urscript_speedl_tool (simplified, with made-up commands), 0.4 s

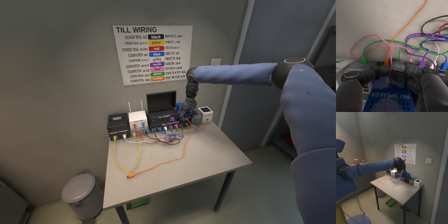R 140 592 836, -4 99 14, -95 0 -30, 2, tips 0 -14 159, 15 8 160, -15 12 161. Base. Head -17 32. Camera 1501, 0 54 84, 100 0 0

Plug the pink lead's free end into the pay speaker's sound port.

speedl(in_tool([-0.028, 0.002, 0.003, 0.00, 0.00, 0.00]), a=5)
rq_move(255)
set_thumb([0.000, 0.000, 0.000])
set_index([0.000, 0.000, 0.000])
set_middle([0.000, 0.000, 0.000])
set_base([0.000, 0.000, 0.000])
set_head([0.00, 0.00])
